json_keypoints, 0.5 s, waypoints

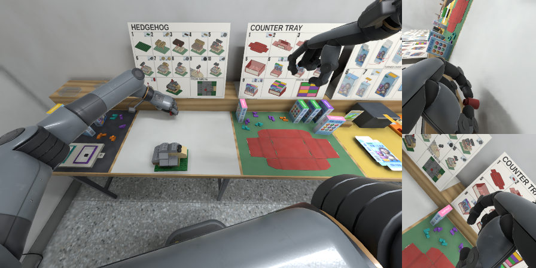R 399 -378 304, -1 -1 -100, 100 1 -1, 23, tips 17 19 108, 26 74 109, 6 44 74, -13 40 66. L 672 -1 26, 32 -28 -90, 49 87 -10, 3, tips 17 -31 106, 25 -57 108, 6 -43 71, -13 -40 63. Head -14 51. Camera 125 -19 494, 61 -15 -77, -24 -97 0
{"right": {"points": [400.0, -377.5, 424.0, 377.6, -378.4, 304.2, 421.0, -378.0, 303.9], "thumb": [17.5, 18.6, 107.6], "index": [26.4, 73.6, 109.4], "middle": [5.6, 43.6, 74.4], "ring": [-13.1, 40.4, 66.4]}, "left": {"points": [633.7, 32.5, 134.5, 677.6, 8.4, 24.8, 666.6, -11.2, 27.0], "thumb": [16.5, -31.3, 106.4], "index": [24.9, -57.3, 108.3], "middle": [5.6, -43.4, 70.9], "ring": [-13.2, -40.4, 63.0]}, "head": [-0.246, 0.884]}

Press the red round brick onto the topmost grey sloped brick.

{"right": {"points": [399.8, -377.5, 423.9, 377.3, -378.4, 304.0, 420.8, -377.9, 303.7], "thumb": [17.7, 18.7, 108.0], "index": [25.8, 73.7, 109.4], "middle": [5.6, 43.4, 74.3], "ring": [-13.3, 40.7, 66.2]}, "left": {"points": [598.1, 37.6, 219.7, 640.7, 11.4, 110.2, 630.6, -5.7, 112.1], "thumb": [18.3, -38.8, 103.5], "index": [23.9, -48.8, 104.2], "middle": [5.6, -43.5, 65.5], "ring": [-13.2, -40.4, 59.0]}}
